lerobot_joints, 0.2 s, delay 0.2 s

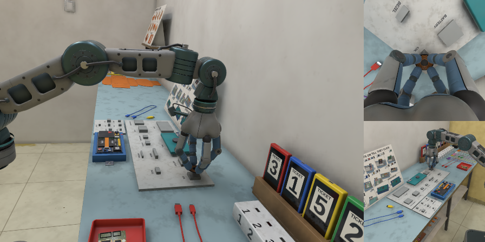R joints 52 -26 53 44 0 83 -6, 625 -365 52, 0 0 -100, 93 -36 0, 25, tips 0 -22 158, 22 0 158, 0 22 158, -22 0 158. Torso joints 430. Camera 178 -834 389, 60 74 -31, 80 -60 11
{"j1.pos": 52.3, "j2.pos": -25.5, "j3.pos": 52.8, "j4.pos": 43.9, "j5.pos": 0.0, "j6.pos": 83.3, "j7.pos": -5.8, "grip.pos": 16, "thumb_x.pos": 0.0, "thumb_y.pos": -22.0, "thumb_z.pos": 157.7, "index_x.pos": 22.3, "index_y.pos": 0.0, "index_z.pos": 158.3, "middle_x.pos": 0.0, "middle_y.pos": 22.5, "middle_z.pos": 157.8, "ring_x.pos": -21.9, "ring_y.pos": 0.0, "ring_z.pos": 157.6, "t1.pos": 429.6}

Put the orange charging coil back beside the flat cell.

{"j1.pos": 56.1, "j2.pos": -32.4, "j3.pos": 45.8, "j4.pos": 52.8, "j5.pos": 0.1, "j6.pos": 81.3, "j7.pos": -7.2, "grip.pos": 6, "thumb_x.pos": 0.0, "thumb_y.pos": -18.3, "thumb_z.pos": 156.6, "index_x.pos": 16.3, "index_y.pos": 0.0, "index_z.pos": 155.9, "middle_x.pos": 0.0, "middle_y.pos": 17.3, "middle_z.pos": 155.6, "ring_x.pos": -16.8, "ring_y.pos": 0.0, "ring_z.pos": 155.5, "t1.pos": 429.6}
